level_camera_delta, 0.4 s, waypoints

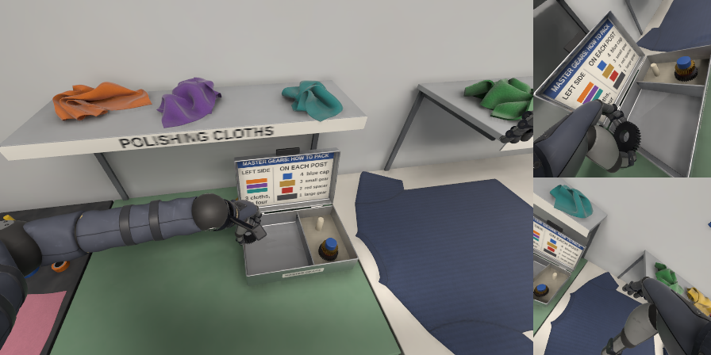R 435 230 295, 0 100 0, 0 0 100, 96, tips 15 -12 123, 21 106 124, 4 106 125, -13 107 122, -28 104 102. L -52 555 374, 0 100 0, -45 0 -89, 50, tips 15 -13 124, 24 -78 125, 7 -78 125, -10 -42 56, -22 -41 51. Head 0 43. Camera 678, 0 68 73, 100 0 0

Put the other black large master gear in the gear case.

R500500500 L654499556500517500485t501478497i499511498m500510498r500500500l501501501
